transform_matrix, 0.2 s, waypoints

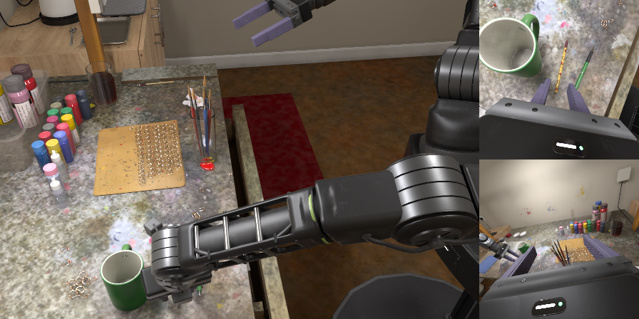R 484 -442 336, 90 27 -34, 26 -96 -6, 110. L 683 43 35, 8 -38 -92, -97 -23 1, 40. Camera 612 540 783, -8 -76 -65, -99 11 -1
right matrix: 0.342 0.259 0.903 0.484 0.029 -0.964 0.266 -0.442 0.939 -0.065 -0.337 0.336; gripper: 0.110
left matrix: 0.211 -0.974 0.081 0.683 -0.896 -0.226 -0.382 0.043 0.390 0.008 -0.921 0.035; gripper: 0.040

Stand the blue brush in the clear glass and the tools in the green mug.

right matrix: 0.341 0.260 0.904 0.484 0.030 -0.964 0.266 -0.442 0.940 -0.064 -0.336 0.336
left matrix: 0.211 -0.974 0.085 0.685 -0.896 -0.228 -0.382 0.042 0.391 0.005 -0.920 0.031; gripper: 0.031
